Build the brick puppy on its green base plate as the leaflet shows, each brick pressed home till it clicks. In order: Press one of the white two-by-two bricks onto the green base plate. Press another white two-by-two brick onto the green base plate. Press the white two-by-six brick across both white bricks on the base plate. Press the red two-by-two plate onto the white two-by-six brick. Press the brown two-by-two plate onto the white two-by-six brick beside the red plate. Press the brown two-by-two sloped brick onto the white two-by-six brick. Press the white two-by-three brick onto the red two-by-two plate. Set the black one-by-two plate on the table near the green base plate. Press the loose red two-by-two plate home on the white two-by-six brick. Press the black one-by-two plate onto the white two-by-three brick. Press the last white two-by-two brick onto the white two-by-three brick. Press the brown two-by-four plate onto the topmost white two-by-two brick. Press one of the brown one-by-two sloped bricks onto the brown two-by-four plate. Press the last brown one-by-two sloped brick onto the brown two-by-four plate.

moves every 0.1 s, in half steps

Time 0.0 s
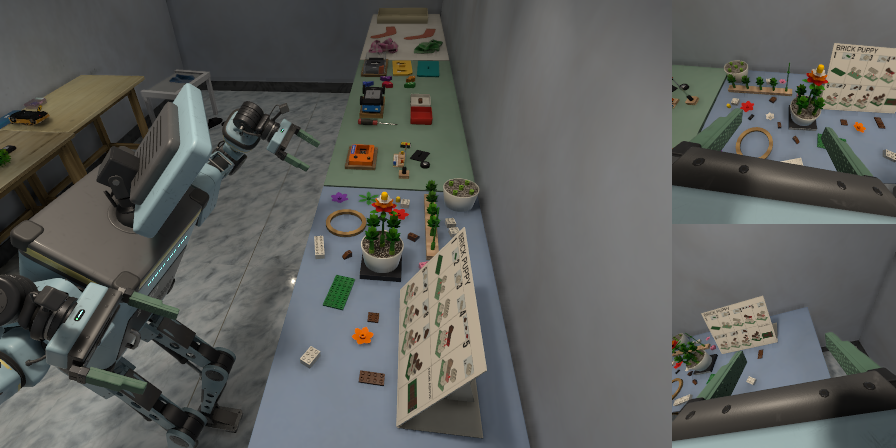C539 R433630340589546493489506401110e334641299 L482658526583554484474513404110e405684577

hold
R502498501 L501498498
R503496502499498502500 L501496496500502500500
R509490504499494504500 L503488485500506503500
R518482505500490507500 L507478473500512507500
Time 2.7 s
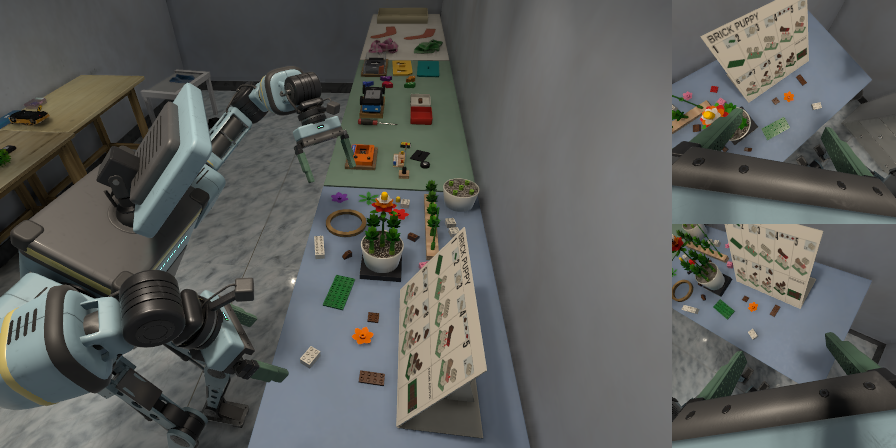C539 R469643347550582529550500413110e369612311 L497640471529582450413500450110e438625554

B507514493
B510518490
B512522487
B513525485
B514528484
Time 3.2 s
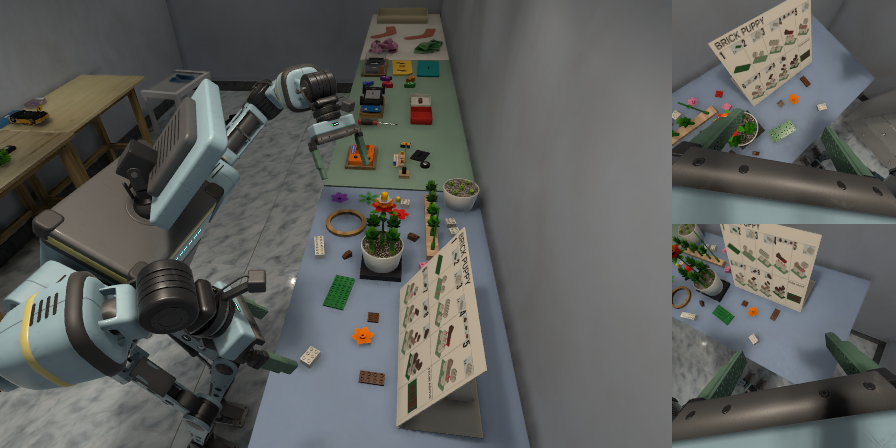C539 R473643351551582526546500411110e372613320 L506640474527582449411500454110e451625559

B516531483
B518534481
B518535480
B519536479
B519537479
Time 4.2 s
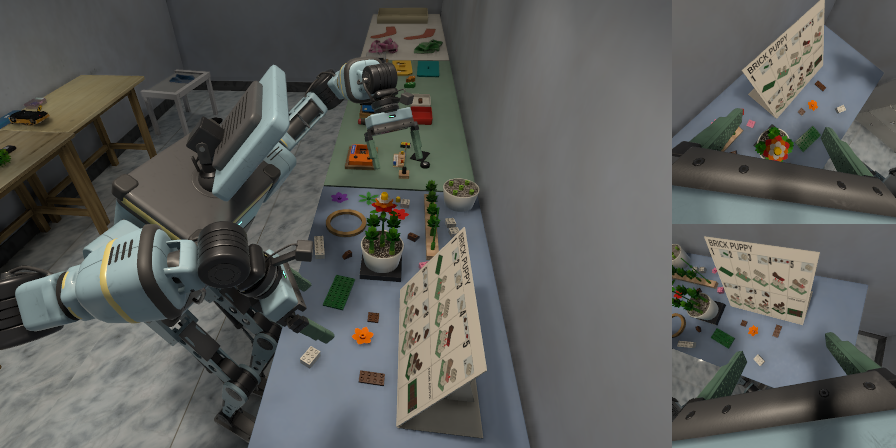C539 R490643365554582518532500405110e384612349 L541640481519582446405500468110e499625574

B515528484
B513525486
B511521488
B509517490
B507513492
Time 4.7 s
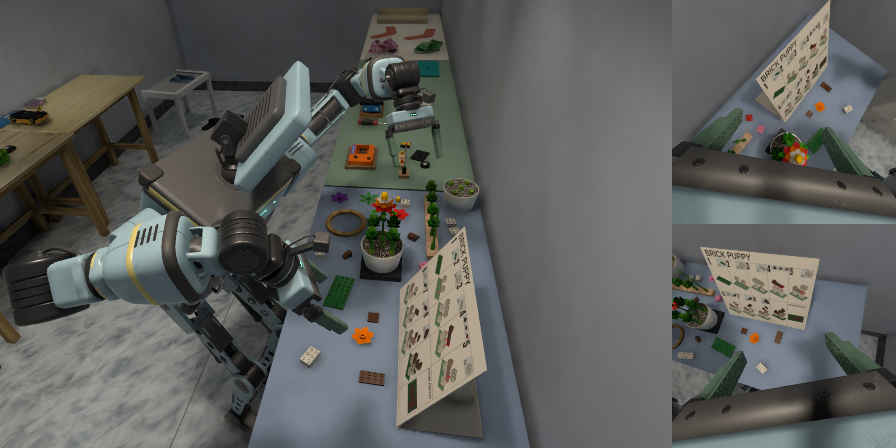C539 R496643369555582516527500404110e390612358 L553640482516582445404500473110e515625577

B504509495
B502505498
hold
hold
hold
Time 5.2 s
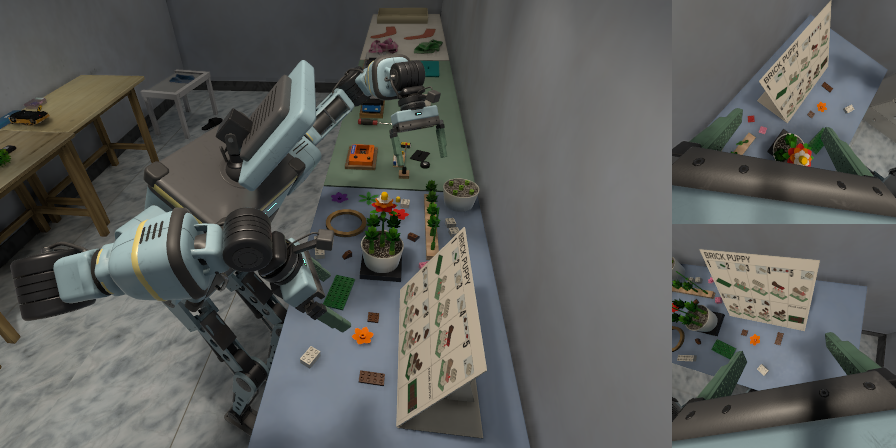C539 R497643369555582515526500404110e391612360 L555640483515582444404500474110e519625578

hold
hold
L502502501500502500500
L502506504502504501500
L508516513503508500500
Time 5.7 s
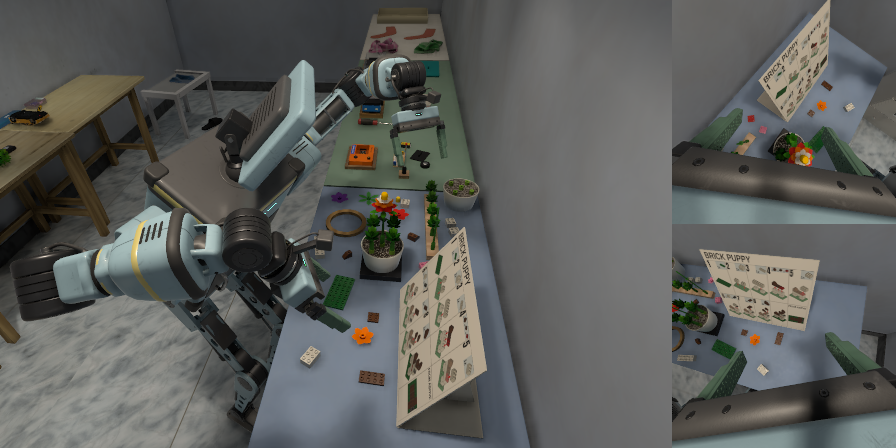C539 R497643369555582515526500404110e391612360 L555641483514582445403500476110e519625578

L513526519506514499500
L521538529507522500500
L526546536509528501460
L530552541512530501460
L531554544512532501460
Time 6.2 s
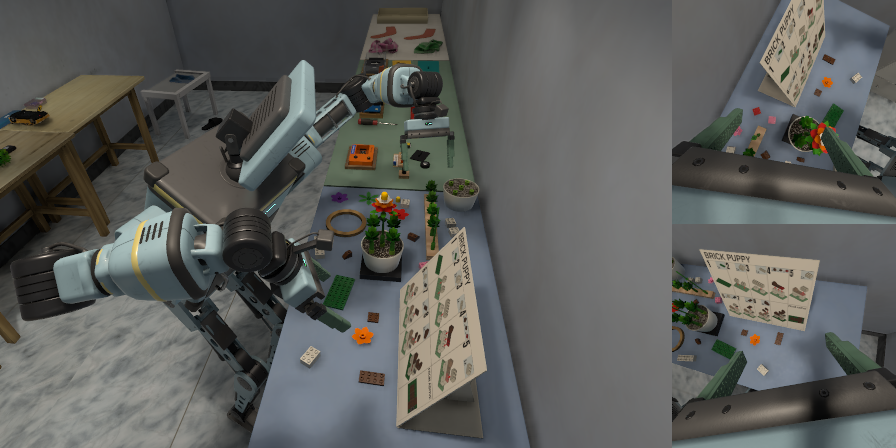C539 R497643369555582515526500404110e391612360 L562653492501586450400501500110e521631579

L531552544512532501500
L534550546513532499500
L536546550511532498500
L538542551511534498460
L538538554511534495460e515516489
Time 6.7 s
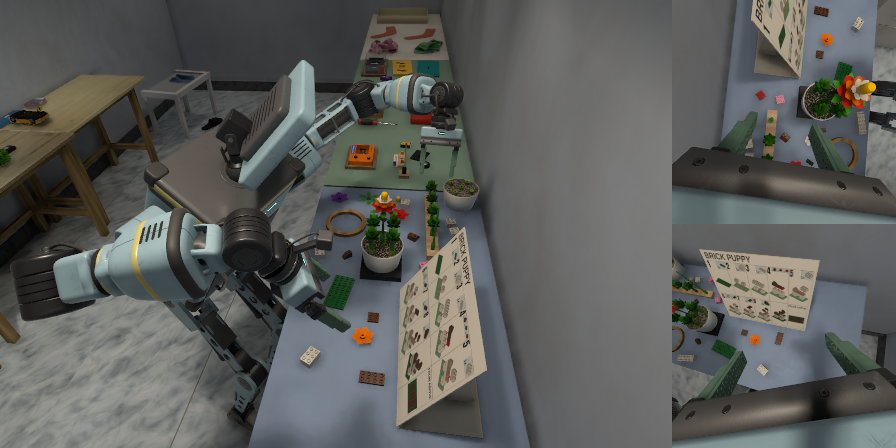C539 R497643369555582515526500404110e391612360 L572665506488591461405500531065e524636578

L540534555511532495469
L543534557511532495500
L542536554512532494500
L539540549512532494500
L535544544512534494500
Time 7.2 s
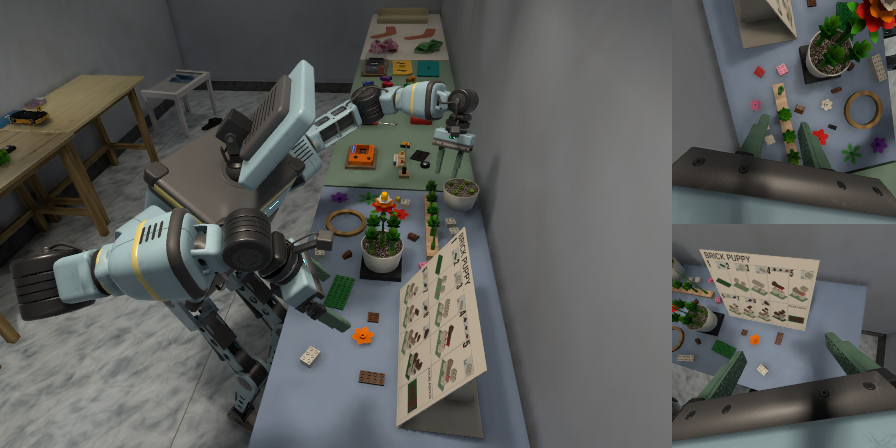C539 R497643369555582515526500404110e391612360 L583676520482595475419501559041e528638573

L530554538510534492500
L523562533509532491500
L521568529509532491500
L520570527509532491500e507528500
L520570524507534490500
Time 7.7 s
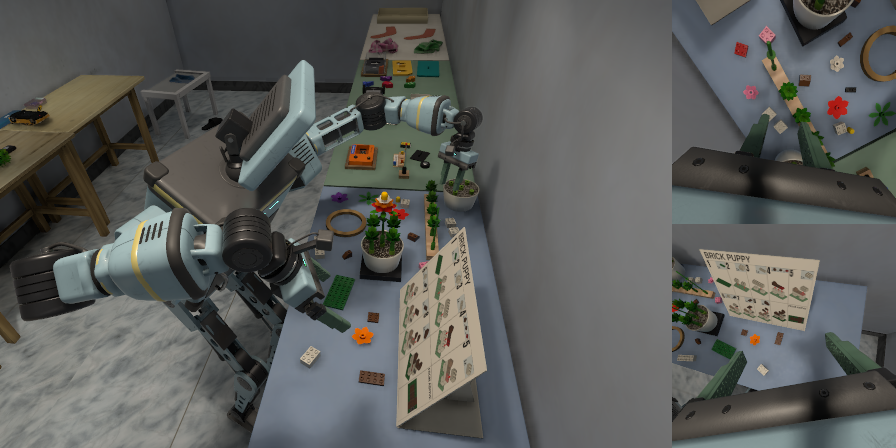C539 R497643369555582515526500404110e391612360 L589692528483598487439500579041e531644572

L520570524507534490500
L520570524507532490500
L520572524504532491500
L520572524504532491500
L520570524504532488500
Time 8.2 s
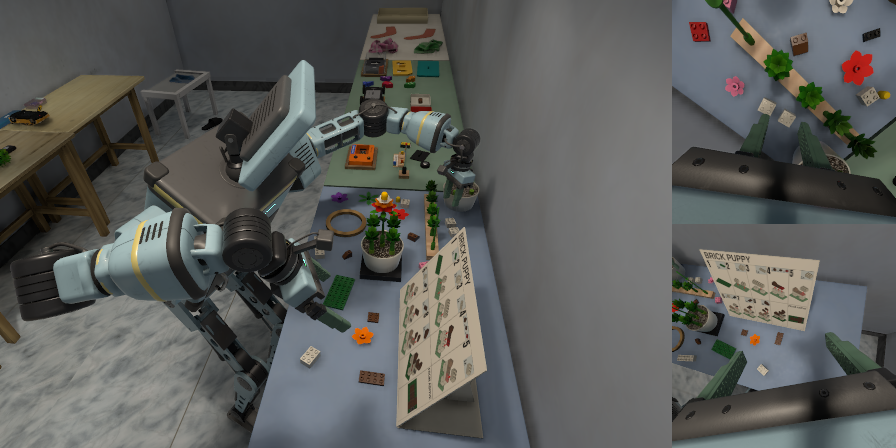C539 R497643369555582515526500404110e391612360 L595713535491599496469501595041e532650572

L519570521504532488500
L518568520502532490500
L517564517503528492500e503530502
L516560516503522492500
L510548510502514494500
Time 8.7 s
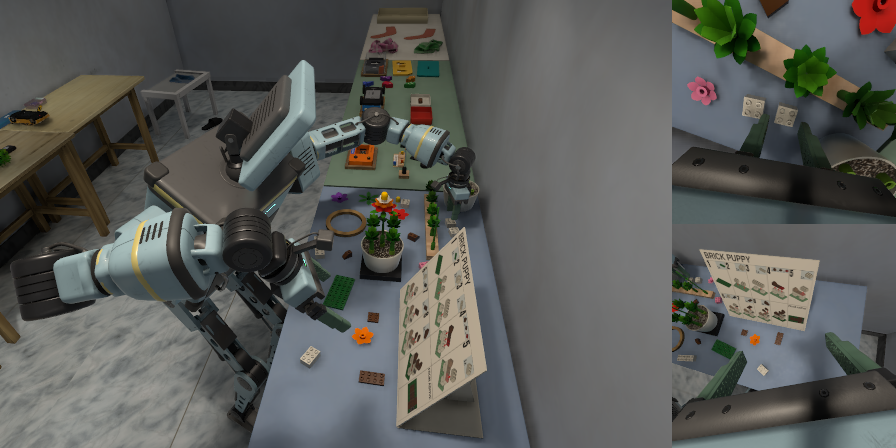C539 R497643369555582515526500404110e391612360 L599731540499600500495500600041e533657572

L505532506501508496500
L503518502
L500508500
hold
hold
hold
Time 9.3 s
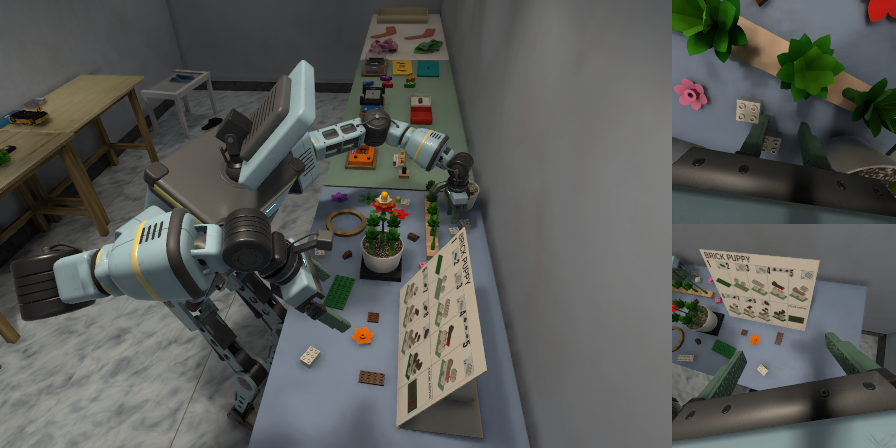C539 R497643369555582515526500404110e391612360 L600735541500600500497500600041e533659572

L503498500
L506496499
L515492496
L526488494500500500506
L532492493
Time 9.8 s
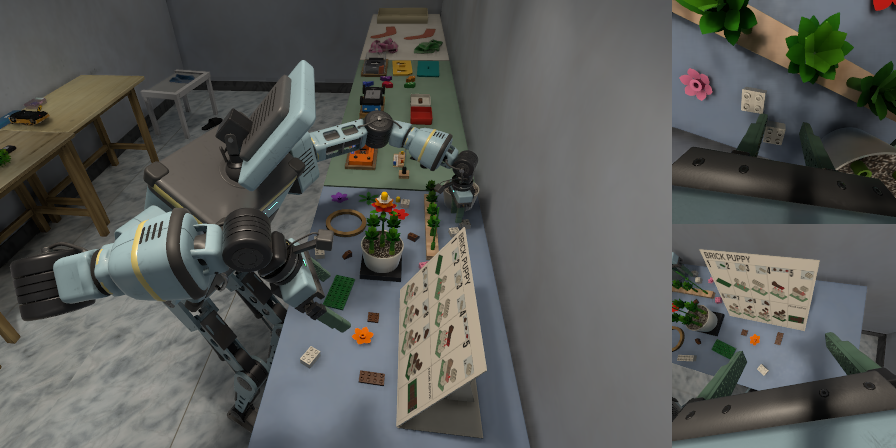C539 R497643369555582515526500404110e391612360 L604733540500600500497500600047e535659568

L532498493
L525504493
L515508496
L506508499498498499500
hold
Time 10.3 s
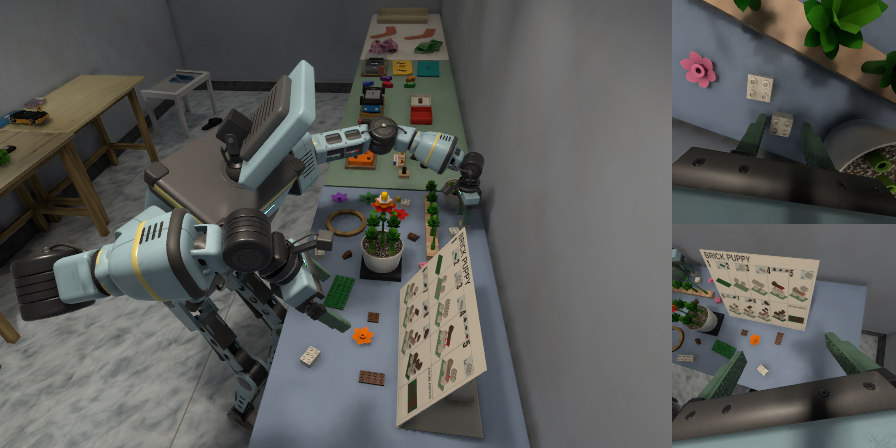C539 R497643369555582515526500404110e391612360 L609734538500600500496500600047e538661561

L502502501500500500500
hold
hold
hold
L503502500
L508504499
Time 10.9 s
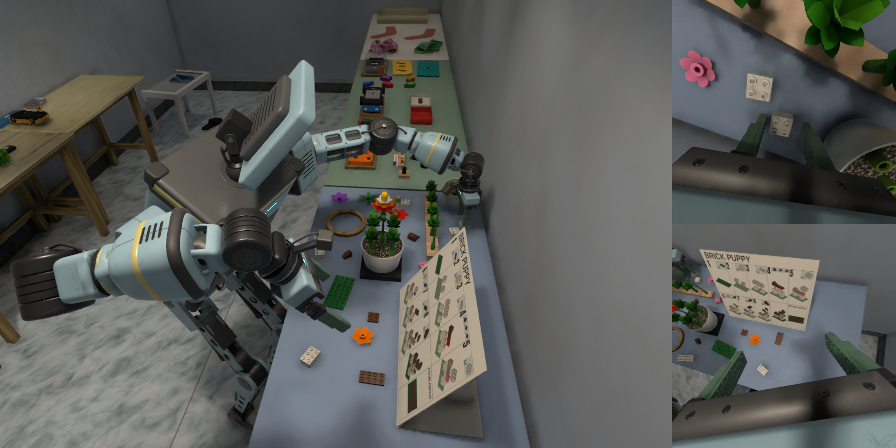C539 R497643369555582515526500404110e391612360 L609734539500600500496500600047e538661560

L514510498
L517518497
L511524498
L503524500
L500516500
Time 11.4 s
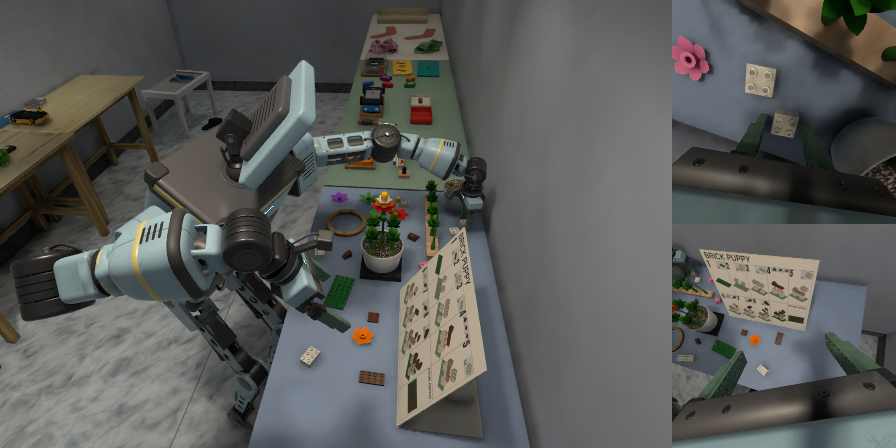C539 R497643369555582515526500404110e391612360 L612739538500600500496500600047e540665555

L500510500
hold
hold
L500498500500500500460
L500500500500500500460
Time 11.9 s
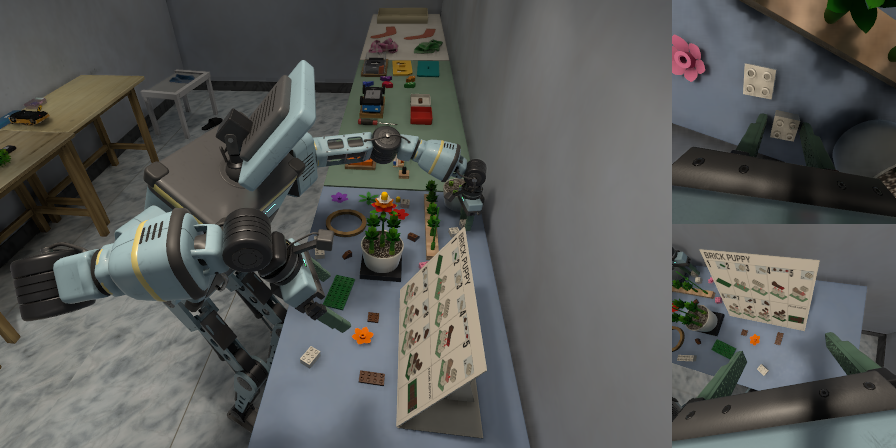C539 R497643369555582515526500404110e391612360 L612740538500600500496500600046e540666554

L500500500500500500460
hold
hold
L500498500
L500494500
L496482499
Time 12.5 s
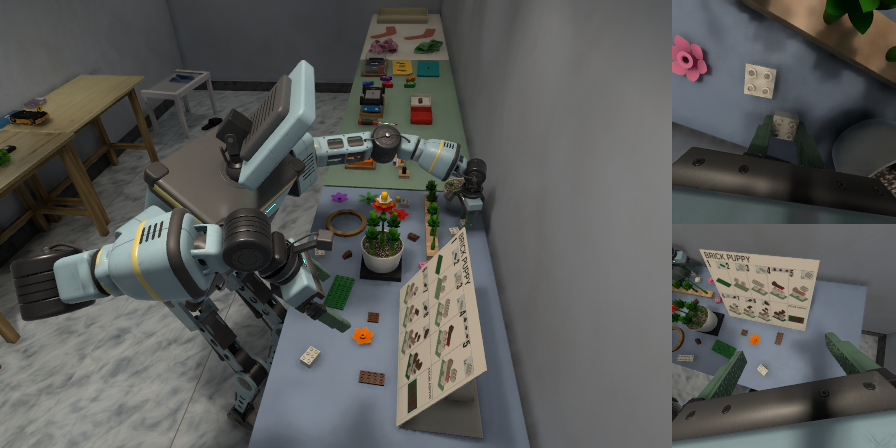C539 R497643369555582515526500404110e391612360 L612739538500600500496500600030e540665555

L490466498
L479448492
L466434486e484460547
L452422481
L443418477
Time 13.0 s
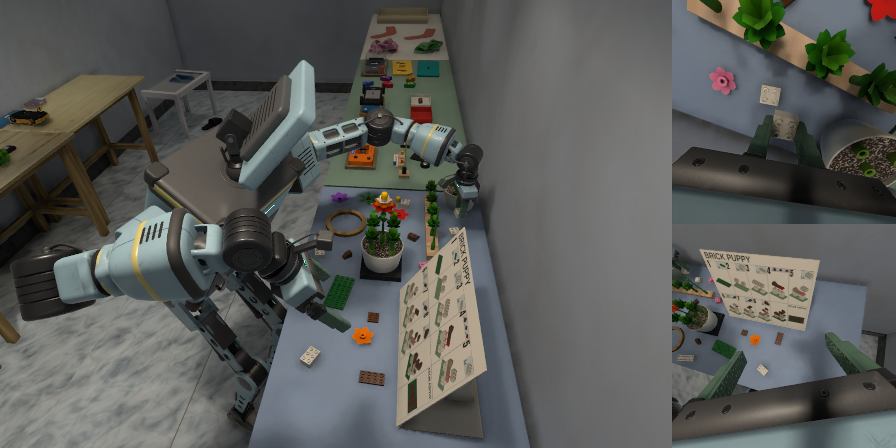C539 R497643369555582515526500404110e391613360 L603722534501600500496500600030e536655566

L437424478
L434436483
L429458494
L422480504
L414498511e462520561
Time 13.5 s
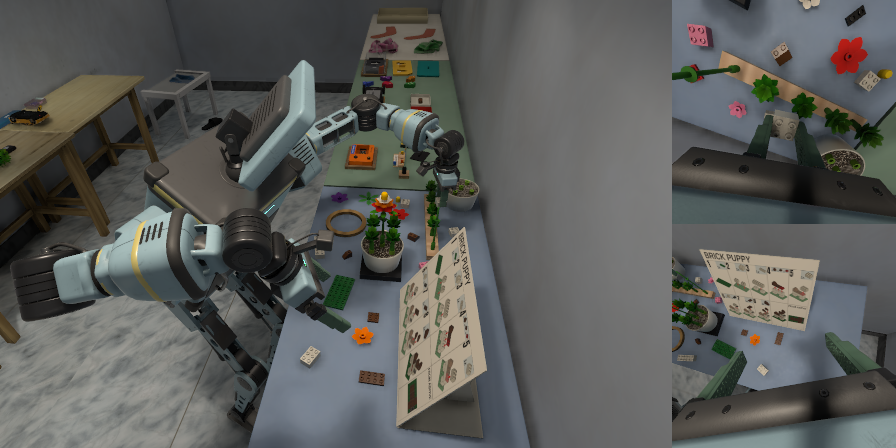C539 R497643369555582515526500404110e391613360 L583710532501600500497500600030e526649581

L414508511
L425508509
L442502503
L464500502
L483500500
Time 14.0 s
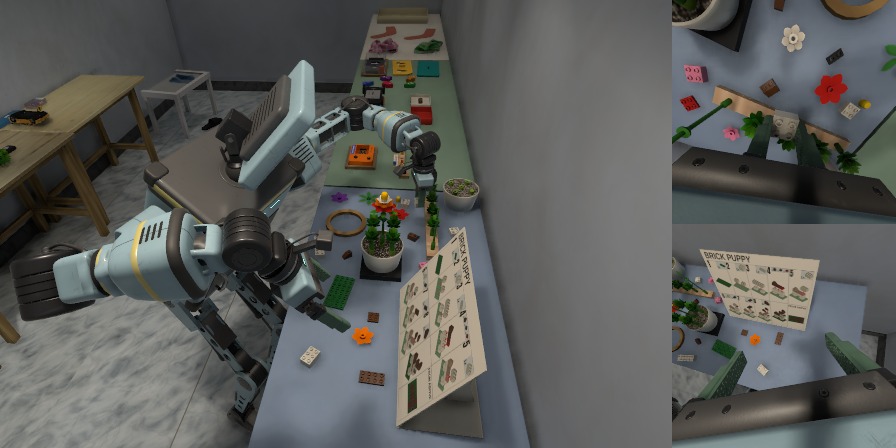C539 R497643369555582515526500404110e391612360 L568711534501600500497500600030e518654592

hold
hold
hold
B499500504
B495499517
L499500502 B491498534
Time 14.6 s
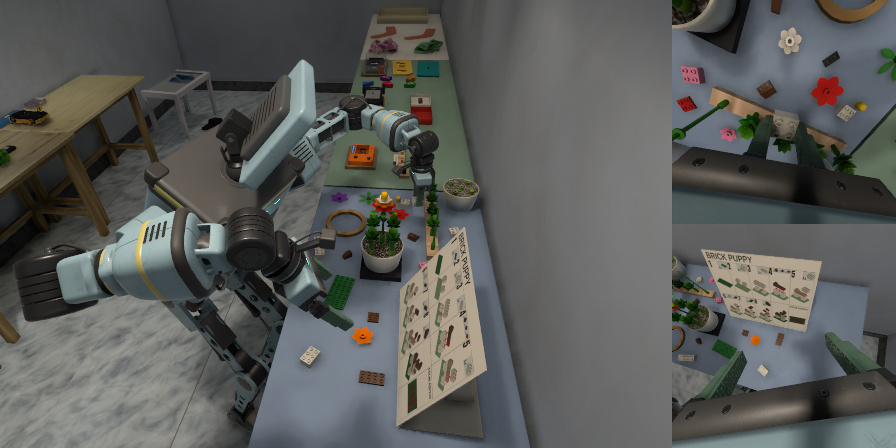C539 R499643371555582516528500404110e393612360 L566711537500600500495500600030e515654595

B486497549
B483497559
B482497564
B483497563
B485497557
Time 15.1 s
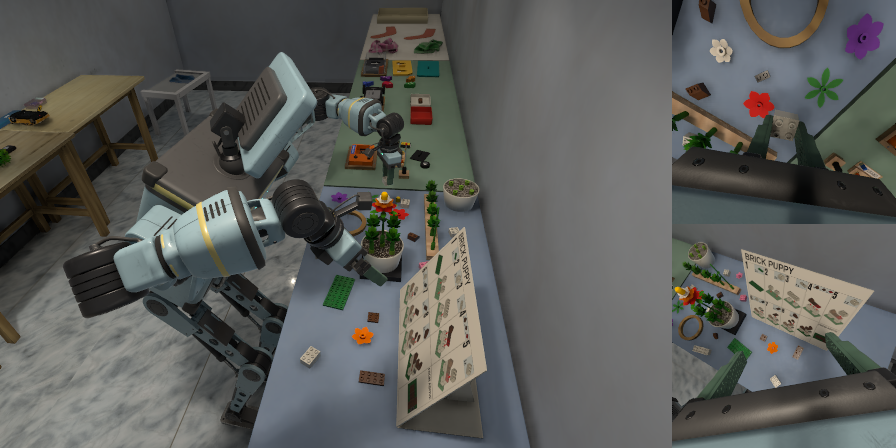C539 R513643396550582528549500413110e413612361 L542711572500600500473501596030e481654618

B488497546
B492498531
B496500514
hold
hold
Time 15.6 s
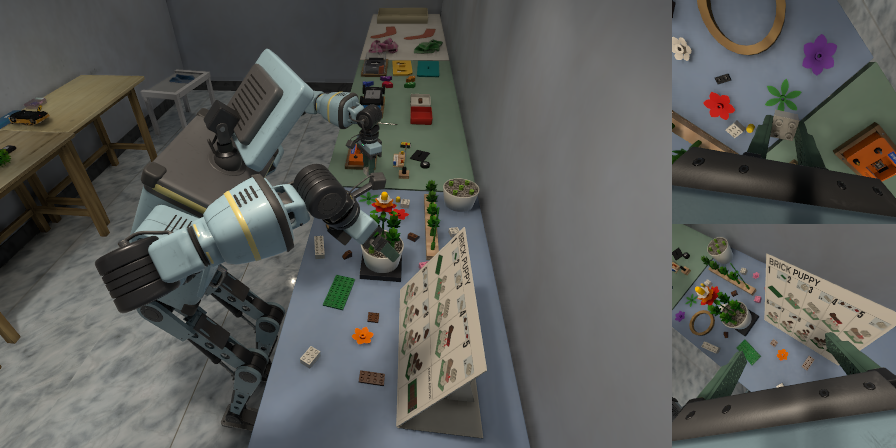C539 R518643408547582533557500418110e422612363 L529711586500600500463500593030e464654625

hold
hold
hold
hold
hold
hold
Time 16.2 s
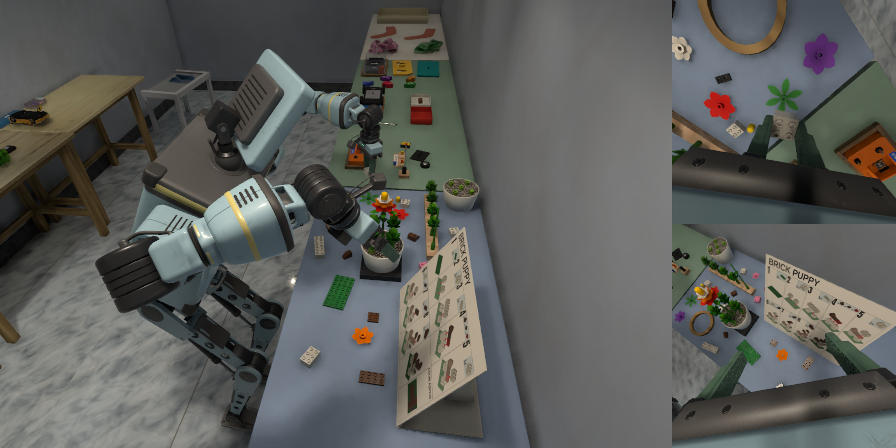C539 R518643408547582533557500418110e422612363 L530711586500600500463500593030e464654625

R500496500 L500496500
R499486502e493480507 L500486500e498476499
R497472500e489460512 L502472501e497450498
R497458500500500497500e488448514 L502458501501500498500e496436495
R498450499e490444515 L500448500e495432494
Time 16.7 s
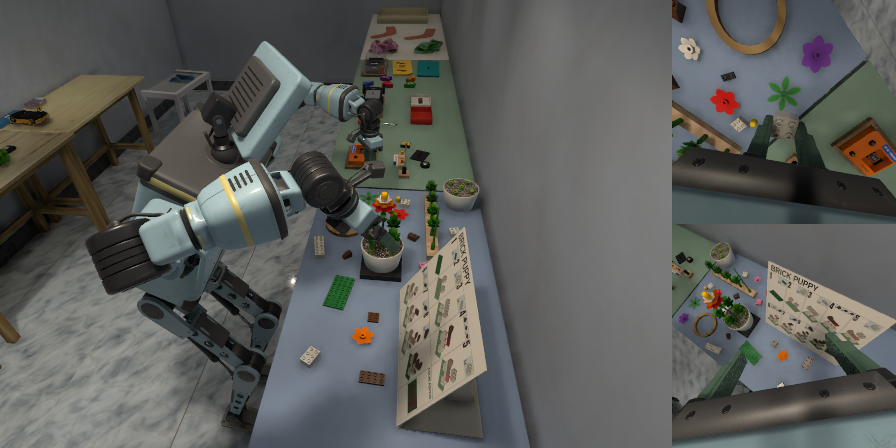C539 R518635408548581533557499418110e420605366 L530703586501600500464500593030e463645624

R497446500e491444516 L500446500e495430494
R499456502e493450510 L500456500498500499500e495436494
R500458500e493450510 L499458502e495436494
R500460500e493450510 L500458500e496436492
R497458500e491450509 L500460500501500498500e497436490
